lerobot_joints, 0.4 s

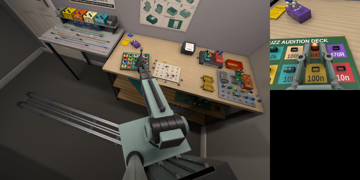R joints 6 74 62 61 -53 -16 -122, 800 -131 47, 85 -32 -43, -35 -94 0, 20. Torso joints 687. Base. Camera 19 152 790, 47 -13 -87, -27 -96 0
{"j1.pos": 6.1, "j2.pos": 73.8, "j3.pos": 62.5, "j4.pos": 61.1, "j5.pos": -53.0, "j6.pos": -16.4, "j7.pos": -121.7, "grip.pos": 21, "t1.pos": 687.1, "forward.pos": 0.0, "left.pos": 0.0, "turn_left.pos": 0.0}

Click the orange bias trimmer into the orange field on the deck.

{"j1.pos": 6.2, "j2.pos": 73.6, "j3.pos": 62.6, "j4.pos": 61.3, "j5.pos": -54.9, "j6.pos": -15.9, "j7.pos": -119.9, "grip.pos": 32, "t1.pos": 687.5, "forward.pos": 0.1, "left.pos": 0.1, "turn_left.pos": 0.0}
